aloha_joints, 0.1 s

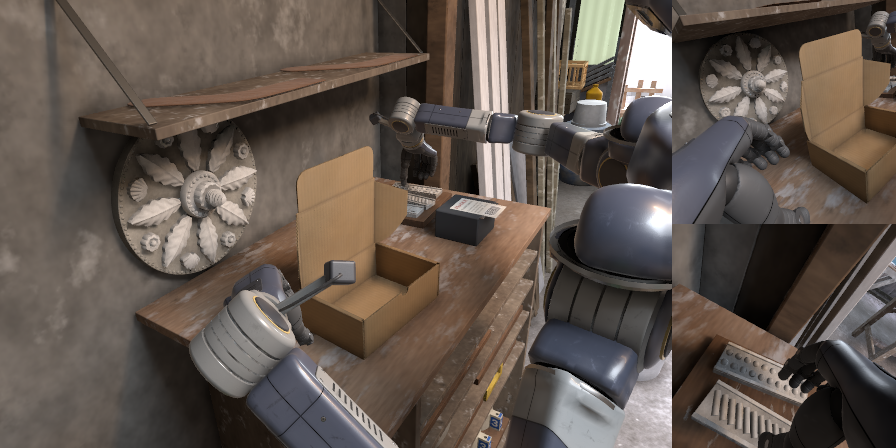R joints 43 89 -83 47 46 -92 100, 623 -503 89, 15 -2 -99, -9 -100 0, 58, tips 15 10 124, 22 84 125, 4 83 125, -12 84 122, -28 86 109. L joints 77 56 -47 100 104 -86 -11, 435 273 179, 6 -57 -82, -81 45 -38, 56, tips 15 -11 125, 21 -82 125, 4 -82 125, -13 -83 122, -27 -85 109. Torso joints 503. Base. Camera 84 678 559, 51 -75 -42, -84 -54 -6
[1.349, 0.972, -0.813, 1.752, 1.814, -1.500, -0.199, 0.59, 0.015, -0.011, 0.125, 0.021, -0.082, 0.125, 0.004, -0.082, 0.125, -0.013, -0.083, 0.122, -0.027, -0.085, 0.109, 0.745, 1.554, -1.445, 0.823, 0.810, -1.609, 1.747, 0.60, 0.015, 0.010, 0.124, 0.022, 0.084, 0.125, 0.004, 0.083, 0.125, -0.012, 0.084, 0.122, -0.028, 0.086, 0.109, 0.503, 0.000, 0.000, 0.000]

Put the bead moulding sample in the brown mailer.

[1.346, 0.984, -0.806, 1.750, 1.821, -1.501, -0.190, 0.59, 0.015, -0.011, 0.125, 0.021, -0.082, 0.125, 0.004, -0.082, 0.125, -0.013, -0.083, 0.122, -0.027, -0.085, 0.109, 0.786, 1.545, -1.490, 0.738, 0.848, -1.445, 1.607, 0.60, 0.015, 0.011, 0.124, 0.022, 0.084, 0.125, 0.004, 0.083, 0.125, -0.012, 0.084, 0.122, -0.028, 0.086, 0.109, 0.499, 0.000, 0.000, 0.000]
